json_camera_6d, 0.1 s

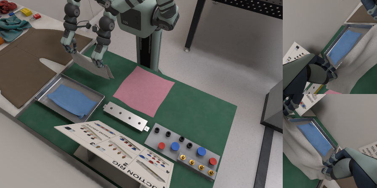R -368 -233 905, 1 52 85, -50 74 -45, 1, tips 13 31 105, 18 44 105, 3 44 106, -10 38 102. L -212 -153 853, 1 53 85, 49 -74 46, 1, tips 12 -33 105, 18 -47 105, 3 -46 105, -10 -42 102. Base. Camera 802, -1 -52 -85
{"right": {"position": [-0.368, -0.233, 0.905], "rotation": [0.868, 0.418, -0.266, -0.496, 0.745, -0.447], "gripper": 0.001, "thumb": [0.013, 0.031, 0.105], "index": [0.018, 0.044, 0.105], "middle": [0.003, 0.044, 0.106], "ring": [-0.010, 0.038, 0.102]}, "left": {"position": [-0.212, -0.153, 0.853], "rotation": [-0.871, -0.416, 0.263, 0.492, -0.742, 0.456], "gripper": 0.001, "thumb": [0.012, -0.033, 0.105], "index": [0.018, -0.047, 0.105], "middle": [0.003, -0.046, 0.105], "ring": [-0.010, -0.042, 0.102]}, "base": [0.000, 0.000, 0.000]}

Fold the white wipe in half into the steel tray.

{"right": {"position": [-0.371, -0.225, 0.906], "rotation": [0.868, 0.418, -0.266, -0.496, 0.745, -0.447], "gripper": 0.000, "thumb": [0.013, 0.034, 0.104], "index": [0.018, 0.042, 0.105], "middle": [0.004, 0.043, 0.105], "ring": [-0.010, 0.038, 0.102]}, "left": {"position": [-0.215, -0.146, 0.854], "rotation": [-0.872, -0.414, 0.262, 0.490, -0.742, 0.458], "gripper": 0.000, "thumb": [0.013, -0.036, 0.104], "index": [0.018, -0.046, 0.105], "middle": [0.004, -0.045, 0.104], "ring": [-0.010, -0.042, 0.102]}, "base": [0.000, 0.000, 0.000]}
